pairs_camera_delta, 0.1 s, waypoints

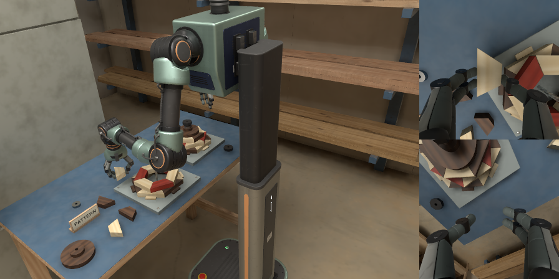R -10 -191 1732, 5 86 50, -40 -44 80, 48, tips 0 -33 146, 12 32 147, -12 32 147. L -379 140 1385, -1 77 64, 94 -21 28, 36, tips 0 27 145, 12 -26 146, -12 -26 146. Base. Camera 883, -6 -86 -50

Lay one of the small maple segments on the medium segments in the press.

R: position x=+0 y=+0 z=+0 rotation rx=-0.2 ry=+0.0 rz=-0.1 grip=-1 thumb thumb_x=+0 thumb_y=+1 thumb_z=+0 index index_x=+0 index_y=+0 index_z=+0 middle middle_x=+0 middle_y=+0 middle_z=+0 | L: position x=+89 y=-12 z=-30 rotation rx=+0.1 ry=-0.1 rz=-0.4 grip=-15 thumb thumb_x=+0 thumb_y=-8 thumb_z=-3 index index_x=+0 index_y=+6 index_z=-2 middle middle_x=+0 middle_y=+8 middle_z=-2 | base forward=+0 left=+0 turn_left=+0.0
